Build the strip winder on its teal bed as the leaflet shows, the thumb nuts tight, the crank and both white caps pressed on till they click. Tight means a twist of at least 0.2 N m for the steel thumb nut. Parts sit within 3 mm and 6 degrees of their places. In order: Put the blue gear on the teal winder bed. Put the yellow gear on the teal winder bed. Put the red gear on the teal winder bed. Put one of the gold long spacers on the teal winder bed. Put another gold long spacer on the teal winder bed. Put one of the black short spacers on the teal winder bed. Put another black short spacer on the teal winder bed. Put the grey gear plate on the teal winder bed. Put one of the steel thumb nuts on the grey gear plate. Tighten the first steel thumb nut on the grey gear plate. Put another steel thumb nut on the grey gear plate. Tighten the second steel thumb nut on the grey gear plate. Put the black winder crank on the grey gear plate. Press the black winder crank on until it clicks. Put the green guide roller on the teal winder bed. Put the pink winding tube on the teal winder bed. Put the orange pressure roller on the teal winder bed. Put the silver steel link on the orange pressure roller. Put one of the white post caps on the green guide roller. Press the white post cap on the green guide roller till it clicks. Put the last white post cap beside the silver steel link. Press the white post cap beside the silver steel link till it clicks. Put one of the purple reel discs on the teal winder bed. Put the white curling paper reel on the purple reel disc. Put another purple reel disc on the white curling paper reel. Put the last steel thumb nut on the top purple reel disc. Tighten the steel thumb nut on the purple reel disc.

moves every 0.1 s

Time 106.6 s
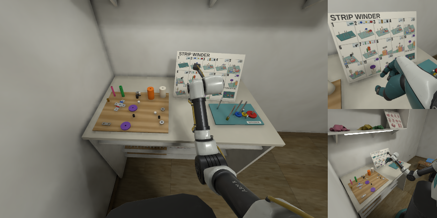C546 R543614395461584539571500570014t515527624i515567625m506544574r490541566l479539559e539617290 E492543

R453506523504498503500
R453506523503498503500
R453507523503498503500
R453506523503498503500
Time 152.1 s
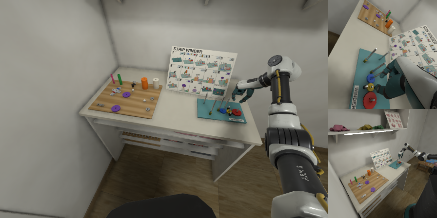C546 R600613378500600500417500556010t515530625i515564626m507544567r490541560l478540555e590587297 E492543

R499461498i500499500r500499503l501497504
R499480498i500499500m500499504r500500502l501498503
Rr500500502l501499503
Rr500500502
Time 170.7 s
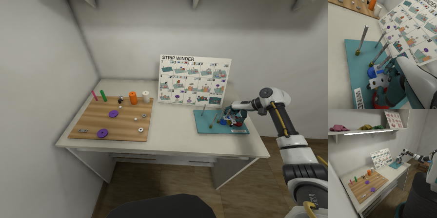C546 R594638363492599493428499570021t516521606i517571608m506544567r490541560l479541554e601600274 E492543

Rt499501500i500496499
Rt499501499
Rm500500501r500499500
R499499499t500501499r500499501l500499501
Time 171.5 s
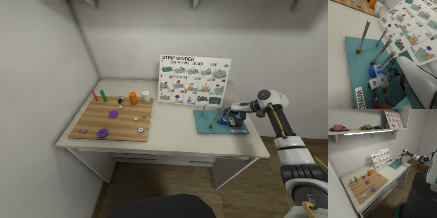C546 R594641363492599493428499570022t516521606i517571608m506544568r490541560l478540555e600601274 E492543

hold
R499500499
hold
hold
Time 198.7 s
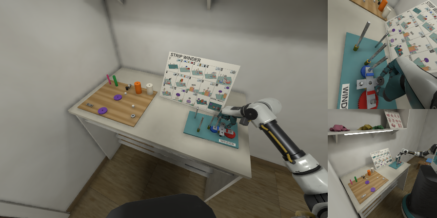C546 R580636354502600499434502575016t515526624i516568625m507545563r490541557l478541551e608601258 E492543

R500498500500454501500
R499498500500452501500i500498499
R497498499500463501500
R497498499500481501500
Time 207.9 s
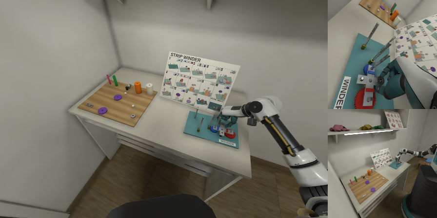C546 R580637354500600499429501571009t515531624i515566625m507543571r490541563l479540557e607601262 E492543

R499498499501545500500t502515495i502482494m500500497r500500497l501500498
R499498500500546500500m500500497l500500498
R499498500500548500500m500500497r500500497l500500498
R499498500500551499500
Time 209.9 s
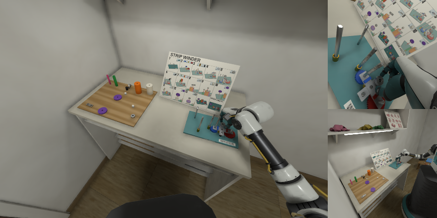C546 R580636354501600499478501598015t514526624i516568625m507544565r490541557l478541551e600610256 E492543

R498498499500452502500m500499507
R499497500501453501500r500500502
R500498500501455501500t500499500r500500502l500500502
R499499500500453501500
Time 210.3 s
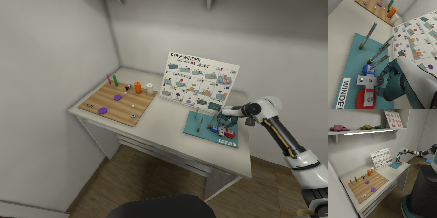C546 R580637354502600500422501563016t514525624i515569625m507543570r490541560l478540556e607600261 E492543

R498500500500452501500m500500501r500500502l500500502
R497499500500463501500i500499500r500500502
R498498499500481501500m499500502r500499503
R499498498r500499503l501500501
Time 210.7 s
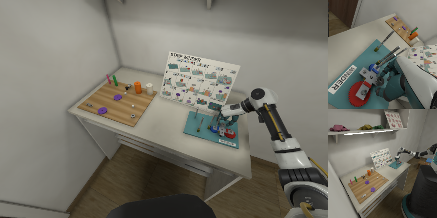C546 R580637354500600500403500525016t514525624i515569625m506543572r490540563l478540558e599603273 E492543

Rt501500500m500500502r500500502l501500501
Rt501501500m500501502r500500502l501499502
R499498499500501500500t501505500i500495500
R499498500500502500500l500500501
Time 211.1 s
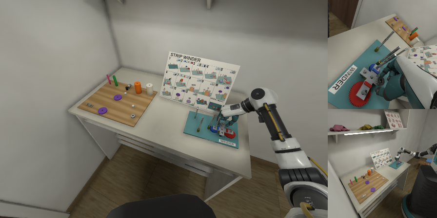C546 R579637354500600500403500526013t515527624i515567626m506543574r490540566l479539560e599603273 E492543

R499498499500503500500t500504500i500495500
R500499499500503500500t500501500i500498500
R500499499500514499500t500507498i501492498m500500499r500500499l500500499
R500499499500532499500t501514496i502486495m500500497r500500497l501500497
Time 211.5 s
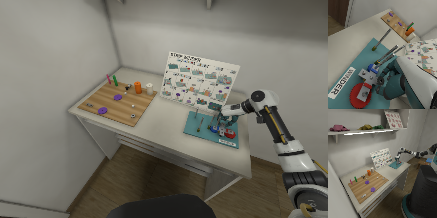C546 R580637354501600500409501540011t515529624i516566626m506544573r490540565l478539559e601603270 E492543

R500499498500544499500t501516495i502482494
R500498498500546500500t502515495m500500497r500500497l501501497
R499498499501546500500t503515496m500500497r500500497l501500497
R499498499501546500500m500500497l500500498
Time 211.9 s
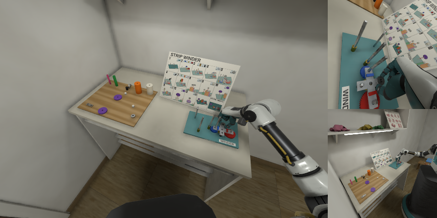C546 R580637354500600499452501588010t514530624i515565625m506544569r490540561l479540555e608601257 E492543

R499498499501547500500i503482494m500500497r500500497l500500498
R499499500500549500500
R499498500500551499500m500500497r500501497l500501498
R499498500500553499500
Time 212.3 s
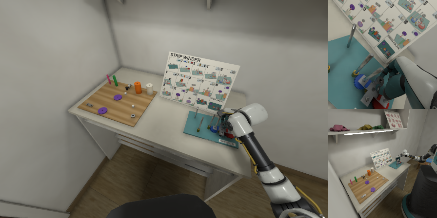C546 R580637354499600500521500598010t515530624i516564625m506544566r490540558l478540553e593617256 E492543

R499499499500555499500i502483495m500500497l500501498
R499498499499549499500
R498498499499529499500t502517495i502485495m500501498r500501499l500501499
R499498499499510499500
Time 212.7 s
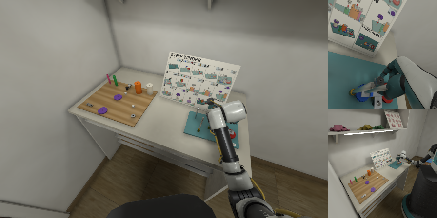C546 R580637354499600501569500572010t514529624i515564625m506544563r490541557l478541552e567628265 E492543

hold
Rt504517495i503484495r500501499
Rt502511497i502490497
R499498499500498500500t500503499i500497499r499500500
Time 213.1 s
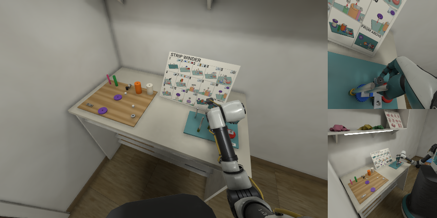C546 R580637354500600500569500573011t515529624i516564625m506545563r490542556l478542551e566628266 E492543

R499498499500490500500t499498500i499501500r500499501
R500497500500472500500t499496500i499503500
R500496500500455500500i500503500
R499496498500446500500
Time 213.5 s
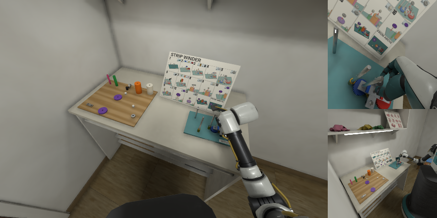C546 R580636354501600499530501595016t514525624i515568625m506545563r490541557l478542551e580624260 E492543

R498497498500446501500t500499500i500501500m500500501r500500501l500500501
R498498498500448501500m500499505r500500502l501498503
R498498499501451501500t501500500m500498507r500501504l500499503
R498498500501454502500t501500500m500499507r500500504
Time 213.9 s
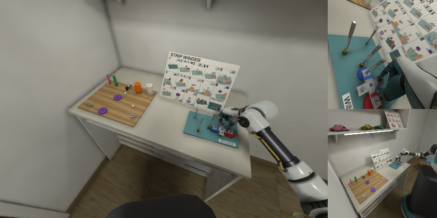C546 R580636354501600499458501591017t514525624i515569625m507543569r490541560l478540554e606604255 E492543

R499498500500455501500l500500502
R500498500500454501500r500500502
R499499500500452501500r500500502l500500502
R498500500500452501500
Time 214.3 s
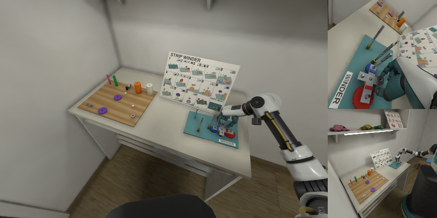C546 R580637354501600500411501545017t515525624i515569625m507543571r490541563l478540556e605601265 E492543

R497500500500467501500r500499501l500500501
R498499499500485501500
R500498498m500500502r500499501l501499502
Ri501500500r500500502
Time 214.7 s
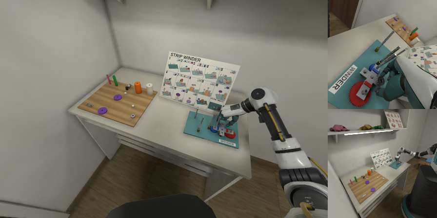C546 R580637354500600500403500525017t515525624i515569625m507543572r490540564l478540558e599603273 E492543

Ri501500500m500500502
Ri500501500l500500501
Ri499500500m500500501
R498498500
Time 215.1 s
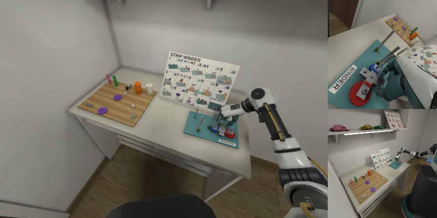C546 R580637354500600500403500525017t515525624i515569625m507543574r490540566l478539559e599603273 E492543

hold
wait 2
R499498499500501500500t500505500i500495500
R499498499500502500500
R499498499500502499500i500495500
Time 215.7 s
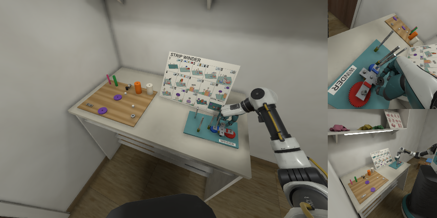C546 R579637354500600500404500527012t515528624i515566626m507543574r490540566l478539559e599603273 E492543

R499499499500505499500t500499500
R500499499500521500500t500506498i501493498
R501499498500539500500t501513496i502488496m500500497r500500497l501500498
R500499498501547499500t502518495i503484495
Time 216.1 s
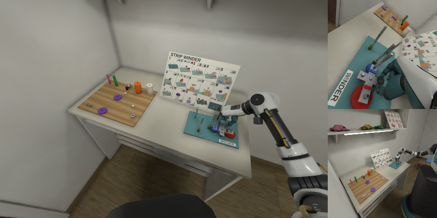C546 R580637354500600499416501554010t515529624i515565625m507543573r490540565l479539559e604602265 E492543

R499498498501546500500i503483495m500500497l501500497
R499498499501546500500t502515496m500500497r500500497
R499498499500547500500t503514496i502482494m500500497l500500498
R498498499500549500500m500500497r499500497l500500498
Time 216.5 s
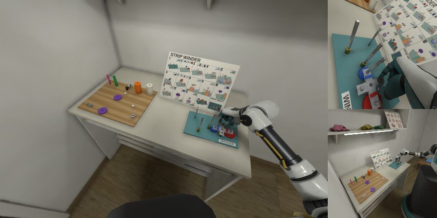C546 R580637354500600499467501594009t514530624i516565625m507543569r491540561l479539556e606604255 E492543

R498498500500551499500m500500497r499500497l500500498
R499498500500553499500
R499498500500554499500m500500497r500501497l500501498
R499498499500555499500
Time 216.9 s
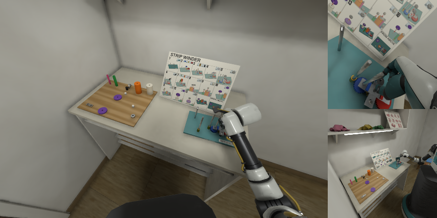C546 R580637354499600500540501592010t515529624i515564625m507543566r490540558l479540553e580624260 E492543

R498498499499539499500t502516495i503485495m500501498l500501498
R498498499499518499500
Rm500501498r500501499l500501499
R499498499500501499500
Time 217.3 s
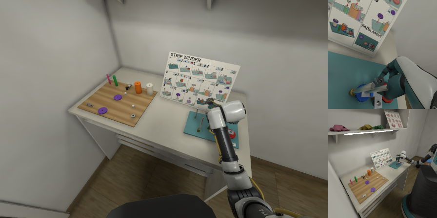C546 R580637354499600500569501573010t514529624i516564625m507544564r490541557l478541551e566628266 E492543

hold
Rr500502499
Rt503514496i501486496r500501500
R499498499500498500500t501507498i500493498
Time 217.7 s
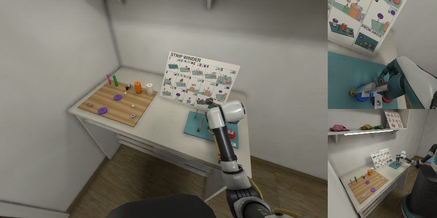C546 R580637354500600500569500572010t514529624i516564625m507545562r490543556l478542551e565628266 E492543

R499498499500496500500t500499500i500501500r500499500
R500497499500482500500t500497500i501502500r500499500
R500495500500462500500t500497500i501503500
R500495499500450500500
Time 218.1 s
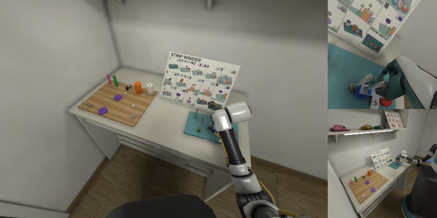C546 R580637354500600499547500588015t514526624i516567625m507545562r490542556l478542551e576626262 E492543

R499496498500446500500i500501500
R498498498500447501500m500500501r500500501
R498498499500449501500t500499500i499500500m500499505r500499502l500500503
R498498500500452502500i499501500m500499506r500499506
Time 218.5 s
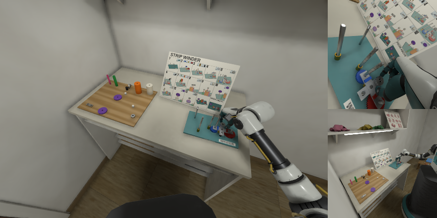C546 R580636354502600499474502597016t514526624i516568625m507544564r490542557l478542552e603607255 E492543

R498497500501454502500m500499506
R499497500501454501500l500500502
R500499500500453501500m499500504r500500502l501498503
R500500500500451501500m499500502r500500502l501498503
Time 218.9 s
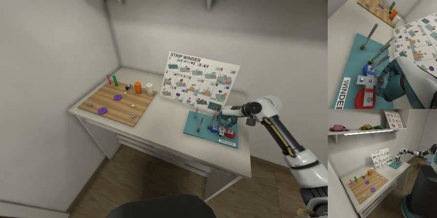C546 R580637354501600500420501560016t514525624i515569625m507543570r490541562l478541555e606601264 E492543

R498500500500458501500m500500502l500499502
R498499499500475501500m500500502r500500502l500500502
R498499499
Rm500501502r500500502
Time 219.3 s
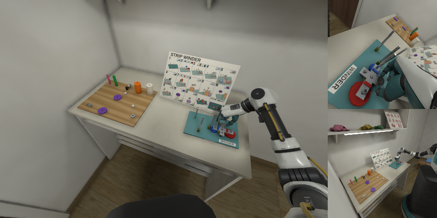C546 R580637354500600500403500525016t514525624i515569625m506543573r490541565l478540558e599603273 E492543

hold
Rl500499501
Rt501502500i500497500l501499501
R499498499500501500500t501504500i500495500
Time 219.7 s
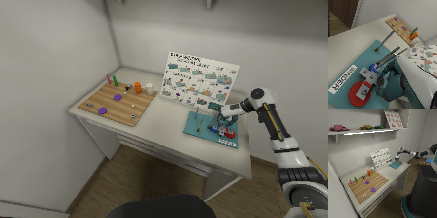C546 R579637354500600500403500525016t514525624i515569625m506544574r490541566l478539559e598603273 E492543

R499498499500502500500
R500498499500502499500t500503501i500495500
R500498499501504499500t500501500i500497499
R499498499501518500500t501507498i501491497m500500498r500500498l500500499
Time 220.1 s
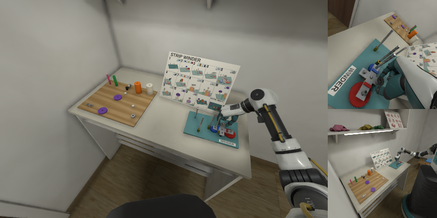C546 R579637354500600500405500531012t515527625i515565626m506544574r490541566l479539560e599603272 E492543

R500499498500536500500t501514496i502485495m500500497r500500497l500500497
R501499498500546500500t502516495i502484495m500500497
R500498498500546500500i502483495m500500497r500500497l501500497
R499498499500546500500m500500497r500500497l501501497
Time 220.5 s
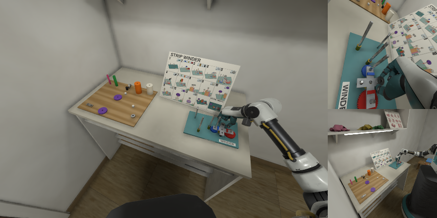C546 R580637354500600499441501581010t515530624i515565625m507544570r491540562l479539556e608600259 E492543

R499499499500547500500m500500497
R499498499501548499500i503482494m500500497r499500497l500500498
R499498499500551499500m500500497l500500498
R499498500500554499500t501514496m500500497r500501497l500500498
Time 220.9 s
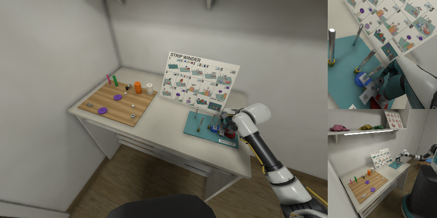C546 R580637354499600500507500600010t515529624i515564625m507544566r490540559l479540553e597613255 E492543

R499498500500554499500
R499498499500555499500i503484495m500500497r500501498l500501499
R498498499499543499500
R498498499499522499500
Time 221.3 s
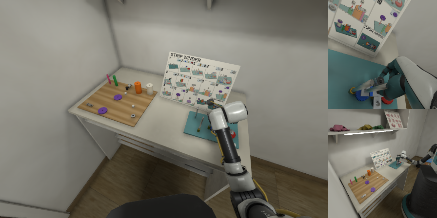C546 R580637354499600500568501574010t514529624i516564625m507544563r490541557l479541552e568628264 E492543

Rm500501499r500501499l500501499
hold
hold
R499498499500498499500t501508498i500492498
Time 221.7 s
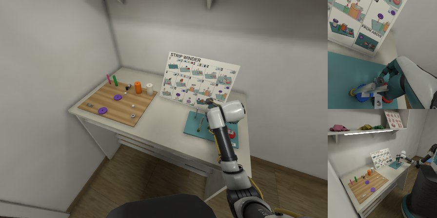C546 R580637354500600500569500573011t514529624i516564625m507545562r490542556l478542551e565628266 E492543

R499498499500493500500t499500500i500499500m500499500r500499500l500499501
R500496499500476500500t500498500i500502500
R500495499500458500500t500497500i501503500
R500496498500448500500
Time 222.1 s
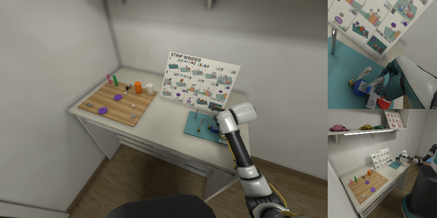C546 R580636354501600499533500594015t514526624i516567625m507544562r490541557l478541552e579625261 E492543

R499497498500446501500
R497497499500448501500i499501500m500500504r500499502l501500502
R497497499500451501500t501499500m500499506r500499506
R498498500500452501500m500500506r500501504
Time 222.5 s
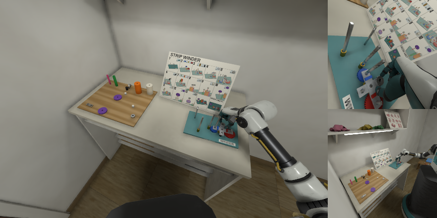C546 R579636354502600499461502592016t514525624i516568625m507543567r491540560l479540554e604606255 E492543

R499498500500453501500m500500504r500500503l500500502
R499498500500455502500
R500499500500454501500r500499502l500499502
R499501500500452501500
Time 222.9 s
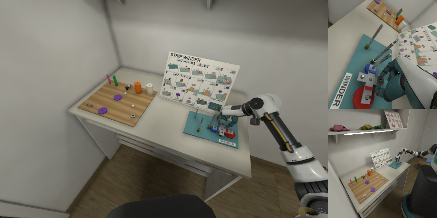C546 R580637354501600500413501549017t515525624i515569625m507544570r491540563l478540556e605601264 E492543

R498500500501462501500
R497499499500481501500l500500501
R499498498500495500500m500500502r500500501l500500502
Rr500500502
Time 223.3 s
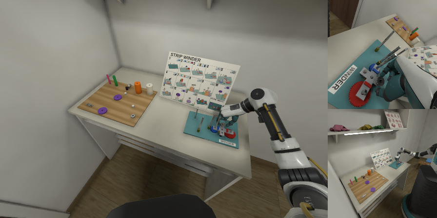C546 R579637354500600500403500525017t515525624i516568625m507544570r491540563l478540557e599603273 E492543

R500498499i499499500m499500504r499500503l501500503
R499499500500501500500t500504500i499495500
R499498500500502500500i500495500
R499498499500503500500i500494500m500500501
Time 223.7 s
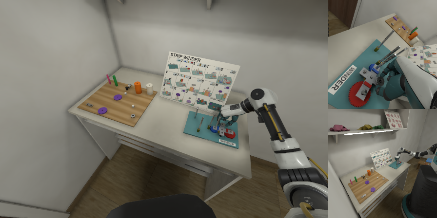C546 R579637354500600500404500527013t515527624i515566626m506543574r490540566l479539560e599603273 E492543

R500498498500503500500t500499500i500498499
R500498498500514500500t501506499i501492498m500500499r500500499l500500499
R500499499500532499500t502513497i503486496m500500497r500500497l500500497
R500499499500544499500t502516495i503482494
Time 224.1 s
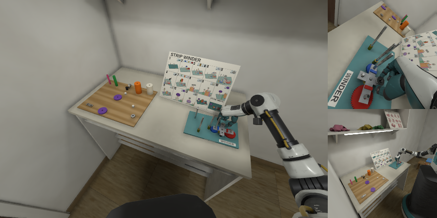C546 R580637354501600500416501554010t515529624i516564626m506543572r490540564l479540558e603602267 E492543

R500498498500547500500m500500497r500500497
R500498499501546500500t502515496i502481494m500500497r500500497l501501498
R499498499501547500500t502514496i502481494m500500497l501501498
R499498499501549500500m500500497r500500497l501501498
